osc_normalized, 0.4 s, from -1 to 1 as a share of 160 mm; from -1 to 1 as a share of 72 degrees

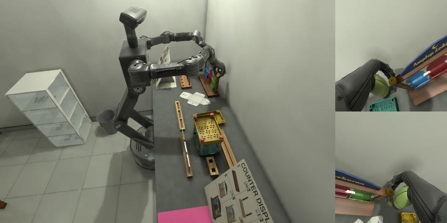R 616 -31 205, -1 0 -100, 97 -24 -1, 20, tips 15 30 124, 23 64 125, 6 65 125, -10 40 58, -21 40 52. L 607 267 208, 0 0 -100, -100 -1 0, 20, tips 16 -30 124, 24 -64 125, 6 -65 125, -10 -41 58, -21 -40 52. Base. Camera 188 -1118 925, 1 72 -69, 99 -9 -8

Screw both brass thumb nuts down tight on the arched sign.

[0.009, 0.011, 0.004, -0.002, -0.004, -0.477, 0.89, -0.003, -0.025, 0.007, 0.002, 0.014, 0.005, 0.000, 0.011, 0.005, 0.000, 0.006, -0.006, 0.000, 0.000, 0.000, 0.003, 0.011, 0.000, 0.001, -0.004, -0.483, 0.90, 0.000, 0.022, 0.010, 0.002, -0.007, 0.004, 0.000, 0.000, 0.000, -0.003, -0.005, -0.006, 0.000, 0.000, 0.000, 0.000, 0.000, 0.000]
